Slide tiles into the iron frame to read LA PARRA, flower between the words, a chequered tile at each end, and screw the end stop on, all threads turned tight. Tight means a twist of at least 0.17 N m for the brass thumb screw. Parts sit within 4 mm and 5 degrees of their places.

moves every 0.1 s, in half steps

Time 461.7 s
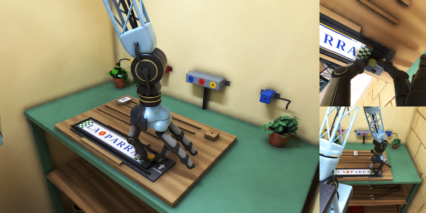C527 R495613392500600500596500473022t500476677i530625657m500521679r470624657e443441397

Rt500511496i500495504m500482493r500495504
Rt500517492i500493506m500470487r500493506
R500500500500502500500t500521491i500492506m500467484r500492506
R500500500500516500500i500492506m500467484r500492506
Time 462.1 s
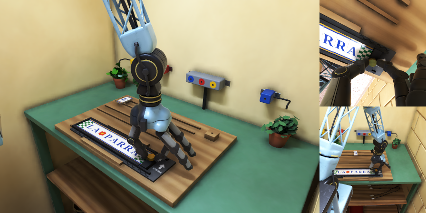C527 R495614392500600500596500472018t500478676i530618662m500520678r470618662e444442397

R500500500500532500500i500492506r500492506
R500500500500552500500i500492505r500492505
R500500500500566500500i500492505m500468485r500492505
R500500500500570500500i500492505r500492505
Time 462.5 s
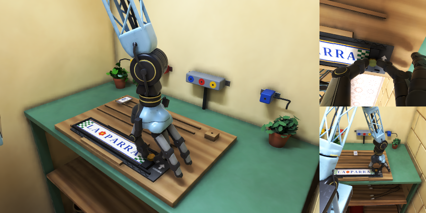C527 R495614392500600500582500442018t500478676i530608669m500519678r470608669e443442401

R500500500500566500500i500492505r500492505
R500500500500554500500i500492504r500492505
R500498500500540500500i500492504r500493503
R500498500500522500500
